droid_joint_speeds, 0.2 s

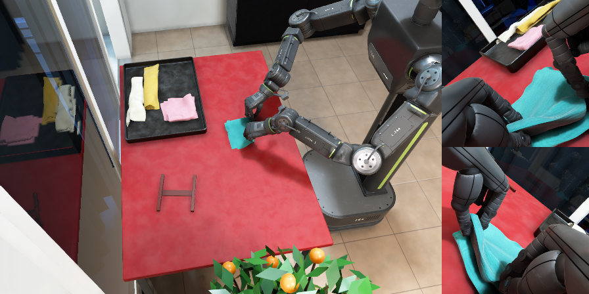R joints 55 32 -81 94 22 -47 67, 568 -33 42, 13 21 -97, 95 25 18, 0, tips 13 31 105, 19 36 103, 6 39 106, -9 36 47, -19 35 43. L joints 37 23 -50 89 24 -54 39, 589 49 37, 9 -20 -98, -96 23 -14, 1, tips 12 -30 105, 17 -44 106, 2 -41 105, -8 -36 47, -18 -35 43. Torso joints 703. Base. Camera 849 900 1161, -10 -58 -81, -99 15 1

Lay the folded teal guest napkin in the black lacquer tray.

[0.01, 0.00, 0.00, -0.01, 0.03, -0.01, -0.02, 1.00, 0.000, 0.000, 0.000, 0.000, 0.000, 0.000, 0.000, 0.000, 0.000, 0.000, 0.000, 0.000, 0.000, 0.000, 0.000, 0.00, 0.02, 0.01, 0.04, 0.01, -0.03, 0.00, 1.00, 0.000, 0.000, 0.000, 0.000, 0.000, 0.000, 0.000, 0.000, 0.000, 0.000, 0.000, 0.000, 0.000, 0.000, 0.000, 0.000, 0.000, 0.000, 0.00]
